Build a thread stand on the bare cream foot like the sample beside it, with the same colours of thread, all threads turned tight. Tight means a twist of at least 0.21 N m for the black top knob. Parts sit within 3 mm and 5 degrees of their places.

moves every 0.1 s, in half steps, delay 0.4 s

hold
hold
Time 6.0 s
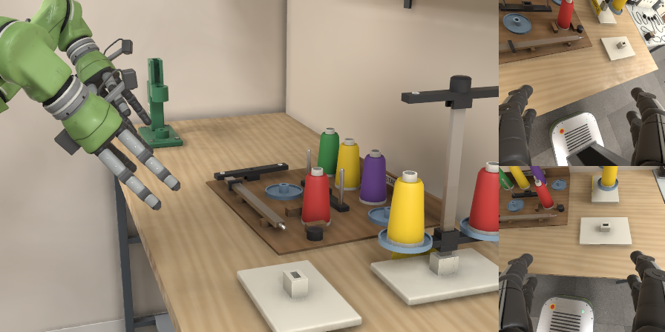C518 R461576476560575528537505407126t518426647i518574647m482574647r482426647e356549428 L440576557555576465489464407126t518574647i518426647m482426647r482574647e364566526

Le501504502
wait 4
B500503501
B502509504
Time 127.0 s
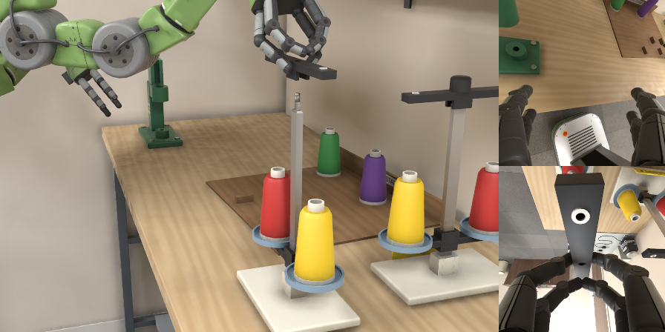C518 R516535483523577440593501537018t518484646i518518646m482506642r482494642e445538536 L408592666562576479512464407126t518574647i518426647m482426647r482574647e340571613

hold
hold
hold
hold
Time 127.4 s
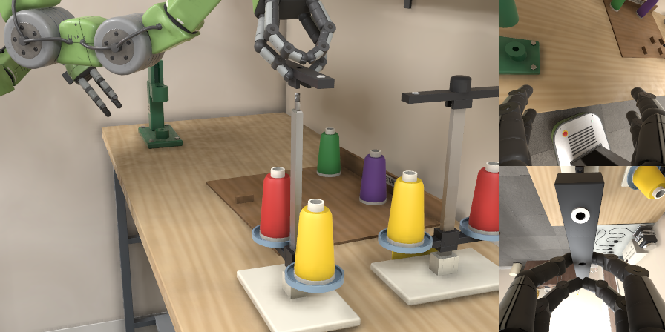C518 R516536473518577438596500528018t518484646i518518646m482506642r482494642e447535531 L408592666562576479512465407126t518574647i518426647m482426647r482574647e340571613

R496498501
hold
hold
hold
R494500502
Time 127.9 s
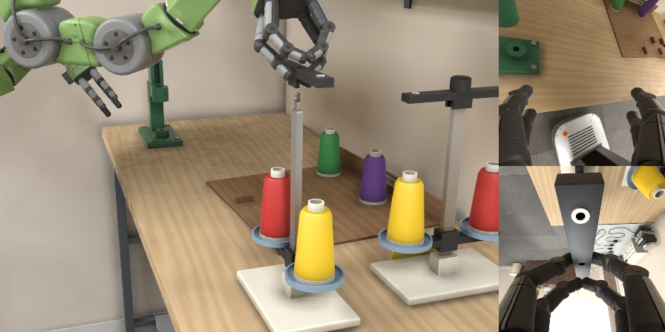C518 R516536473518576438596500528018t518484646i518518646m482506642r482494642e447536531 L408592666562576479512465407126t518574647i518426647m482426647r482574647e340571613

R491504501500502500500
R493506500
R496506501
R496508501
R497508502
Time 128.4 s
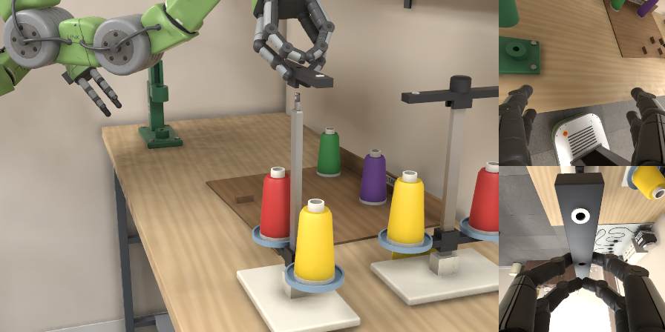C518 R515536473518576438596500528018t518484646i518518646m482506642r482494642e447536531 L408592666562576479512465407126t518574647i518426647m482426647r482574647e340571613

R497508502
R497508502
R496508501
R496508501
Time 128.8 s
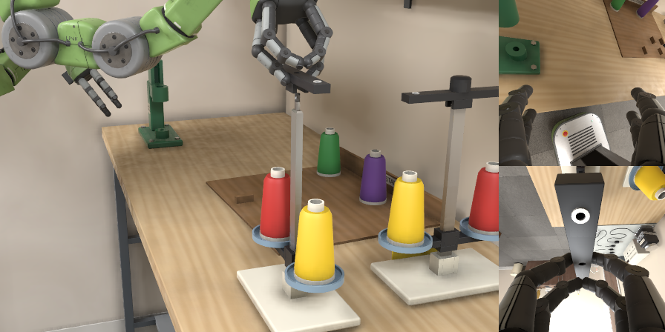C518 R515538473517576438596500527018t518484646i518518646m482506642r482494642e446537531 L408592666562576479512465407126t518574647i518426647m482426647r482574647e340571613

R497508500
R498508501
R497506502
R496508501
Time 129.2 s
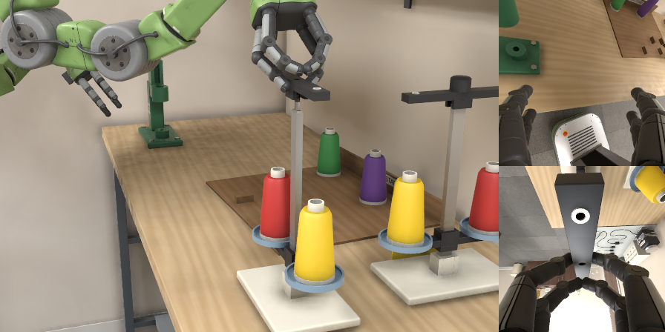C518 R515540473517576438596500527018t518484646i518518646m482506642r482494642e445538531 L408592666562576479512465407126t518574647i518426647m482426647r482574647e340571613

R496510501
R497514500
R497498500500500500500
hold
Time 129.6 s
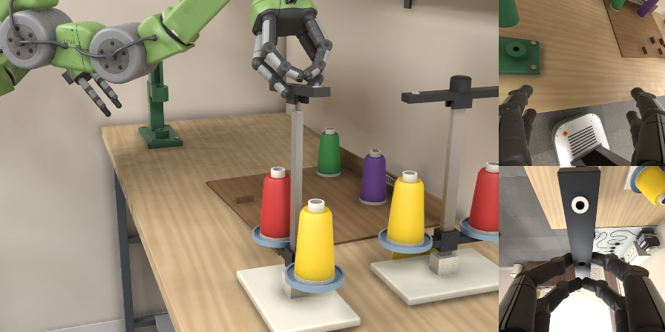C518 R515542473518576438596500527018t518484646i518518646m482506642r482494642e445540531 L408592666562576479512465407126t518574647i518426647m482426647r482574647e340571613

hold
hold
hold
hold
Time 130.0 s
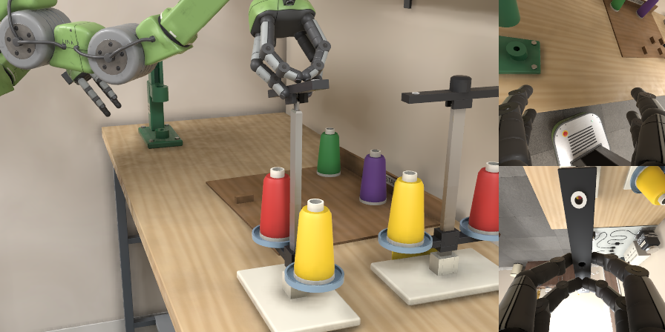C518 R514542474518576438596500527018t518484646i518517646m482506642r482494642e444540532 L407592666562575479512464407126t518574647i518426647m482426647r482574647e340571613

R497496500
R497494500503500500500
R499494498510500503500
R499494496518500504500
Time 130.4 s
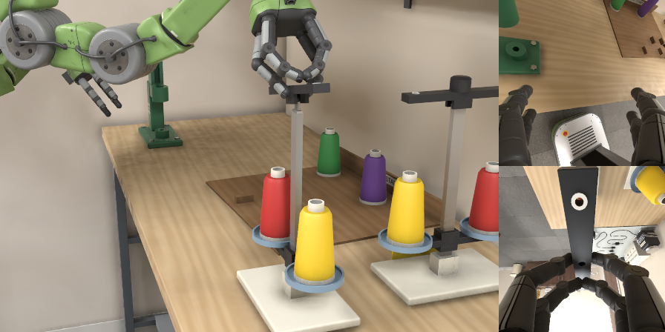C518 R515542473518576438596500527018t518484646i518517646m482506642r482494642e445540531 L408592666562576479512465407126t518574647i518426647m482426647r482574647e340571613

R498494494522500506500
R496494495522500506500
R498494497518500504500
R499494498514500502500
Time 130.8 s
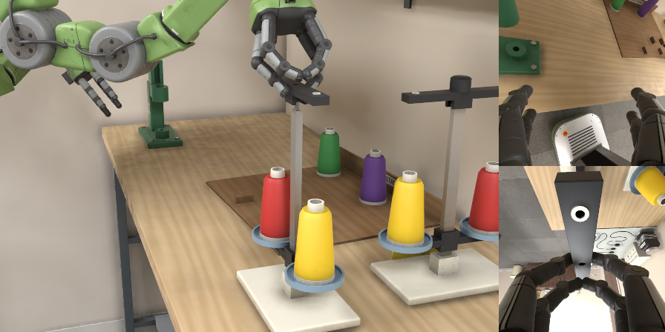C518 R515542473517578440596500527018t518484646i518518646m482506642r482494642e445538531 L408592666562576479512465407126t518574647i518426647m482426647r482574647e340571613

hold
hold
R497498502
hold
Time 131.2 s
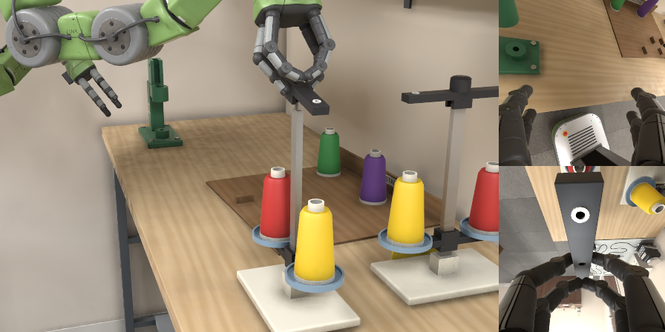C518 R515541472513587452596500527018t518484646i518518646m482506642r482494642e448530526 L408592666562576479512465407126t518574647i518426647m482426647r482574647e340571613

hold
R497496502490500500500
R496496505480500497500
R496498508476498498500
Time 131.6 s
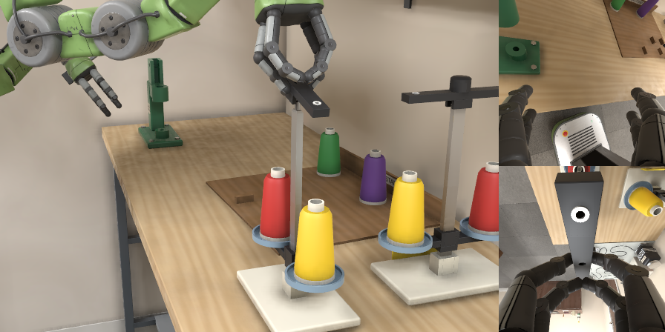C518 R515541472513589455596500527018t518484646i518518646m482506642r482494642e448529525 L408592666562576479512465407126t518574647i518426647m482426647r482574647e340571613

R497498507476498498500
R496498505480498497500
R495498504486500498500
hold
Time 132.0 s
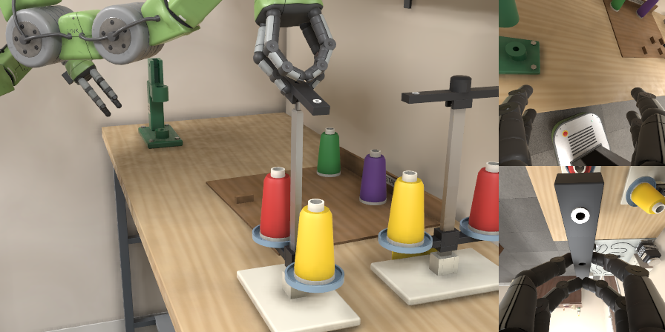C518 R515541472514585449596501527018t518484646i518518646m482506642r482494642e448532527 L408592666562576479512465407126t518574647i518426647m482426647r482574647e340571613

hold
hold
hold
hold
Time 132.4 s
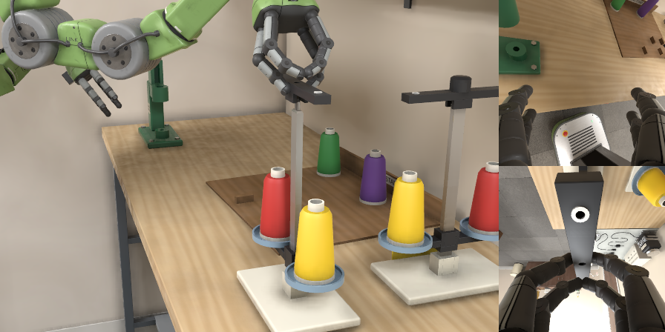C518 R515541473516577438596503528018t518484646i518518646m482506642r482494642e446538531 L408592666562576479512465407126t518574647i518426647m482426647r482574647e340571613

R497498500502500499500
R497500500504500495500
R496502501
R496504501
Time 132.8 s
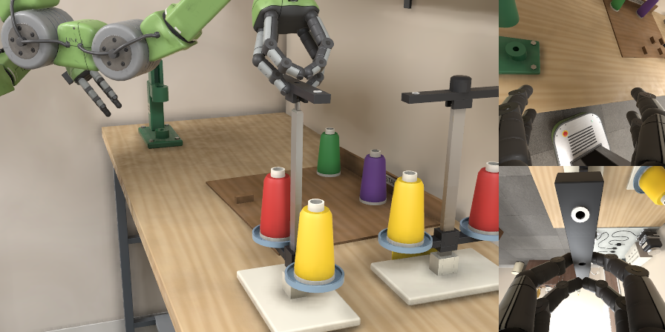C518 R515541473515577437596503528018t518484646i518518646m482506642r482494642e446538531 L408592666562576479512465407126t518574647i518426647m482426647r482574647e340571613

R497504500
R498506501
R497508502
R497508502
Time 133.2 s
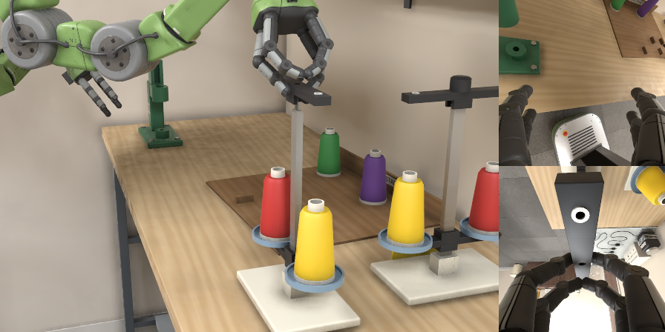C518 R515542473517577439596501528018t518484646i518518646m482506642r482494642e445538531 L408592666562576479512465407126t518574647i518426647m482426647r482574647e340571613

R496506501
R496506501
R496508501
R497508500
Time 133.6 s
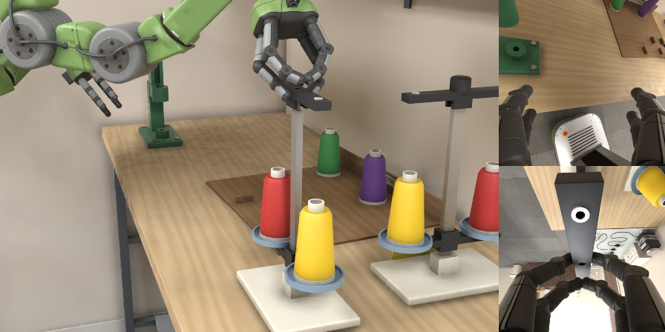C518 R515543473517577439596501528018t518484646i518518646m482506642r482494642e445539531 L408592666562576479512465407126t518574647i518426647m482426647r482574647e340571613

R497506500
R497506502
R497506502
R497504502
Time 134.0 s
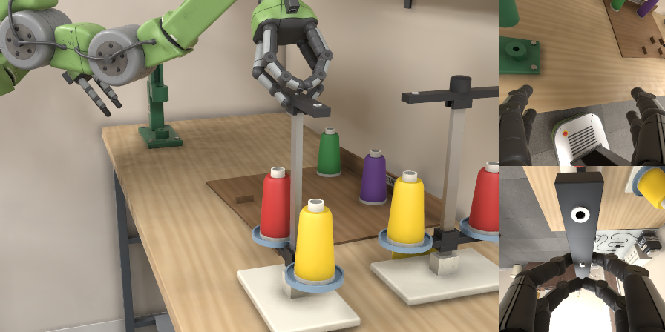C518 R515546473517577439596501528018t518484646i518518646m482506642r482494642e444541531 L408592666562576479512465407126t518574647i518426647m482426647r482574647e340571613

hold
R496500501
hold
hold
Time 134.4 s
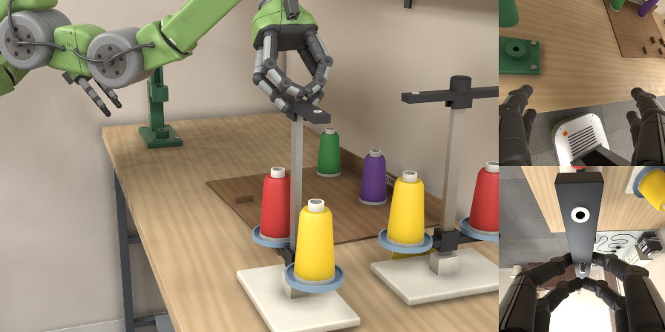C518 R515548473517577439596501528018t518484646i518518646m482506642r482494642e444542532 L408592666562576479512465407126t518574647i518426647m482426647r482574647e340571613

Rt500509497i500485494m500495498r500505498
Rt500503499i500495498m500498499r500502499
Rt500499500i500501500m500501500r500499500
Rt500499500m500501500r500499500
Rt500498500i500502500m500502500r500498500
